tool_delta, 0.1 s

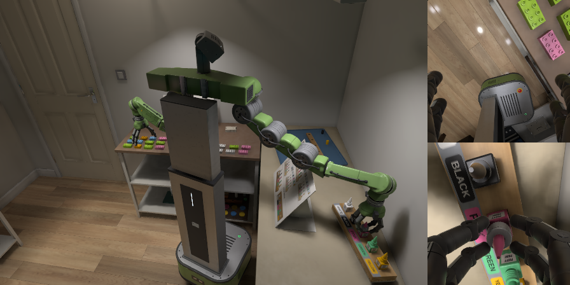R 616 967 774, -1 100 0, 98 1 -21, 23, tips 18 -18 147, 18 21 147, -18 21 147, -18 -19 146. L -516 899 1500, 0 100 0, 73 0 68, 126, tips 18 74 147, 18 -74 147, -18 -74 147, -18 74 147. Base. Camera 1061, -3 54 84, 100 5 0

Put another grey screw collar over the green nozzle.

R500499499500500500497t500500500i500498500m500498500r500500500 L500500500 B500500500
